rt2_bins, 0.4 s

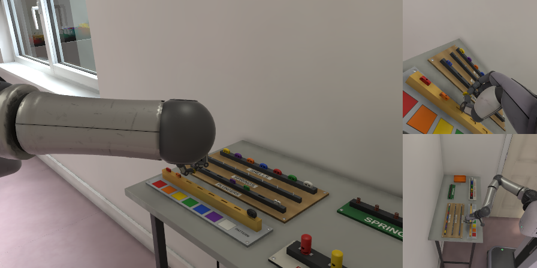R 481 -73 824, 11 1 -99, 99 -4 11, 0, tips 15 31 90, 16 44 91, 5 37 57, -8 35 50. Base. Camera 8 -771 1265, 54 75 -38, 80 -60 -5

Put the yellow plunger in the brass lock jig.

0 119 124 123 128 128 128 255 128 128 128 128 128 128 128 128 128 128 128 128 128 128 128
